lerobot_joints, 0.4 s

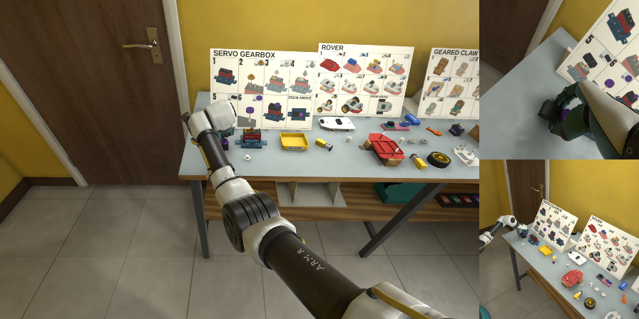R joints 60 -5 49 -19 -68 26, 730 -221 819, 0 0 -100, 93 -37 0, 30, tips 16 24 125, 23 69 126, 6 69 125, -10 43 56, -22 41 51. Torso joints 253. Base. Head -22 38. Camera 129 -35 1353, 65 -29 -70, -37 -93 4
{"j1.pos": 59.9, "j2.pos": -4.8, "j3.pos": 48.8, "j4.pos": -18.8, "j5.pos": -68.3, "j6.pos": 26.2, "grip.pos": 31, "thumb_x.pos": 15.5, "thumb_y.pos": 23.8, "thumb_z.pos": 124.6, "index_x.pos": 23.4, "index_y.pos": 68.6, "index_z.pos": 125.6, "middle_x.pos": 6.0, "middle_y.pos": 68.7, "middle_z.pos": 125.4, "ring_x.pos": -9.9, "ring_y.pos": 42.7, "ring_z.pos": 55.7, "little_x.pos": -21.8, "little_y.pos": 41.5, "little_z.pos": 51.0, "t1.pos": 252.6, "forward.pos": 0.0, "left.pos": 0.0, "turn_left.pos": 0.0, "pan.pos": -22.1, "tilt.pos": 38.1}

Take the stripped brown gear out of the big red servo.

{"j1.pos": 59.8, "j2.pos": -4.8, "j3.pos": 48.8, "j4.pos": -18.7, "j5.pos": -68.4, "j6.pos": 26.2, "grip.pos": 42, "thumb_x.pos": 15.4, "thumb_y.pos": 19.3, "thumb_z.pos": 124.6, "index_x.pos": 23.4, "index_y.pos": 74.6, "index_z.pos": 125.6, "middle_x.pos": 6.0, "middle_y.pos": 74.7, "middle_z.pos": 125.3, "ring_x.pos": -9.9, "ring_y.pos": 41.7, "ring_z.pos": 59.7, "little_x.pos": -21.8, "little_y.pos": 40.5, "little_z.pos": 54.0, "t1.pos": 252.6, "forward.pos": 0.0, "left.pos": 0.0, "turn_left.pos": 0.0, "pan.pos": -22.0, "tilt.pos": 38.1}
